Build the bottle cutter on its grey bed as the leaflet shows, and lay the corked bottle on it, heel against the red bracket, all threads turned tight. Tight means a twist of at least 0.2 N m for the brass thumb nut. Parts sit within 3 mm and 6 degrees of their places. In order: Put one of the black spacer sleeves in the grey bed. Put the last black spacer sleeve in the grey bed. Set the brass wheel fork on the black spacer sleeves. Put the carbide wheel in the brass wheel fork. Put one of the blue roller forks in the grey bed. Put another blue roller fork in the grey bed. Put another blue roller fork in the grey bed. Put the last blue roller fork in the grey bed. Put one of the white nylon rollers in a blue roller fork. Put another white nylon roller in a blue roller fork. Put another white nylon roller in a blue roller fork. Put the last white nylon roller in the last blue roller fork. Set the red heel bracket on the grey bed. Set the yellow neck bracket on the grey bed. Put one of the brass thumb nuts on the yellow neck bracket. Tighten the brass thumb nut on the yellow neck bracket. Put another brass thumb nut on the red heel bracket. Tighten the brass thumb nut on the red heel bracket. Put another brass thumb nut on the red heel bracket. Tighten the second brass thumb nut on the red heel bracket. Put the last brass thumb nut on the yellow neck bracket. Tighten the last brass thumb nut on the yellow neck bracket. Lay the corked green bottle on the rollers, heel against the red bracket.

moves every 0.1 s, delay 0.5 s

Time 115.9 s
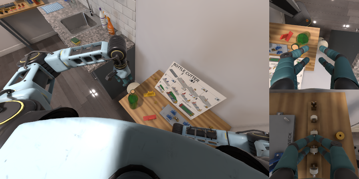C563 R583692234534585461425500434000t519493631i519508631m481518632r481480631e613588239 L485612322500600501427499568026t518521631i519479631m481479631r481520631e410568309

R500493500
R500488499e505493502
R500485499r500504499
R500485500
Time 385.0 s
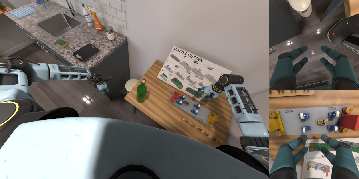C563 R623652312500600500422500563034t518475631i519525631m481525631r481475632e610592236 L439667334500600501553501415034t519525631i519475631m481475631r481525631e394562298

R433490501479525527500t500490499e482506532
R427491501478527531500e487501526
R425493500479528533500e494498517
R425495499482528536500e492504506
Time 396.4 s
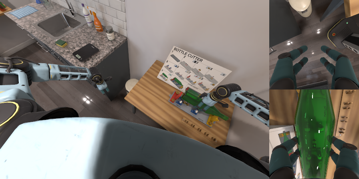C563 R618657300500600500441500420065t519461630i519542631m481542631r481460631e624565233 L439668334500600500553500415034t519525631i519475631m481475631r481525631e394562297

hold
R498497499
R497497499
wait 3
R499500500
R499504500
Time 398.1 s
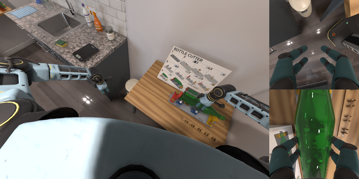C563 R617662301500600499440500420065t519461630i519542631m481542631r481460631e624568235 L439668334500600500553500415034t519525631i519475631m481475631r481525631e394562297

R497499501
R497499501
hold
hold
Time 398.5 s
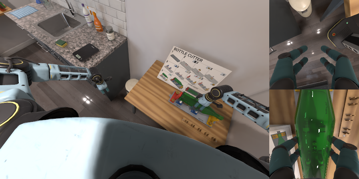C563 R617664301501600499440500420065t519461630i519542631m481542631r481460631e623570236 L439668334500600500553501415034t519525631i519475631m481475631r481525631e394562298

hold
R497499501t500513499i500479498m500479498r500519498
Rt499500500i500500501m500501500r500501500
Rt500498500i500502500m500502500r500498500
Rt500496500i500504500m500504500r500496500
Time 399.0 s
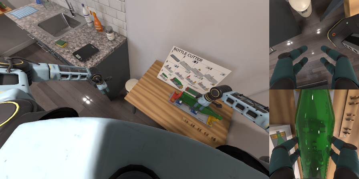C563 R616665302500600499440500420065t519461630i519542631m481542631r481460631e622570237 L439668334500600501553501415034t519525631i519475631m481475631r481525631e393562298

Rt500489500i500509500m500509500r500490500
Rt500476499i500523499m500522499r500476499
Rt500483500i500518499m500518499r500480499
Rt500489500i500510499m500510499r500487499
Rm500502500r500496500
Rt500499500
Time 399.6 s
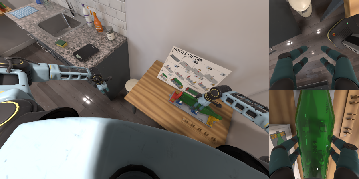C563 R616665302500600499440500420072t519457631i519546631m481546631r481457631e622570237 L439668334500600500553501415034t519525631i519475631m481475631r481525631e394562298

R499498499
R499494499
R499488499
R500481499
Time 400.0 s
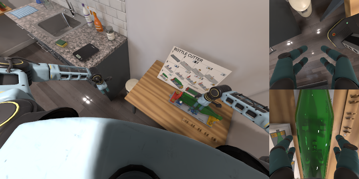C563 R616664302501600499440500420112t519437631i519564631m481564631r481437631e623570237 L439668334500600500553500415034t519525631i519475631m481475631r481525631e394562298

R500473499
R500467499
R500462499
R499461499
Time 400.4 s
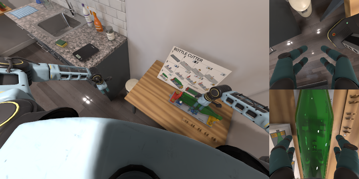C563 R616664302501600499440500420112t519436631i519564631m481564631r481436631e623570237 L439668334500600500553500415034t519525631i519475631m481475631r481525631e394562298

R500460499
R500460499
R499462499
R500465499
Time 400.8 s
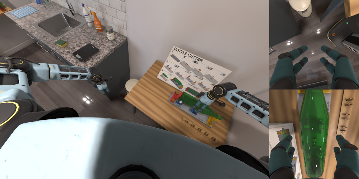C563 R616657302501600500440500420112t519436631i519564631m481564631r481436631e624567234 L439668334500600500553500415034t519525631i519475631m481475631r481525631e394562298

R500471499
R500478499
R499486499
hold
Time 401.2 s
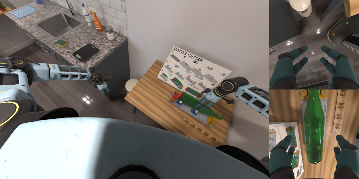C563 R616644302501600500440500420112t519436631i519564631m481564631r481436631e626562231 L439668334500600500553500415034t519525631i519475631m481475631r481525631e394562298

R500496499
R500498499
hold
hold
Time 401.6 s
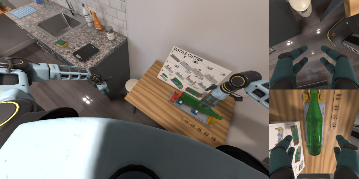C563 R616634302501600500440500420112t519436631i519564631m481564631r481436631e627558229 L439668334500600500553500415034t519525631i519475631m481475631r481525631e394562298

hold
hold
hold
hold
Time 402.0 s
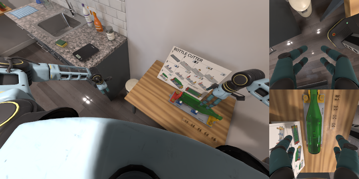C563 R616632302501600499440500420112t519436631i519564631m481564631r481436631e627558229 L439668334500600500553500415034t519525631i519475631m481475631r481525631e394562298

hold
hold
hold
hold
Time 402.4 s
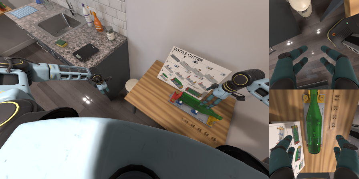C563 R616632302501600499440500420112t519436631i519564631m481564631r481436631e627558229 L439668334500600500553500415034t519525631i519475631m481475631r481525631e394562298

hold
hold
hold
hold
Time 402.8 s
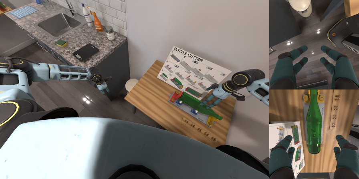C563 R616632302501600499440500420112t519436631i519564631m481564631r481436631e627558229 L439668334500600500553500415034t519525631i519475631m481475631r481525631e394562298

done
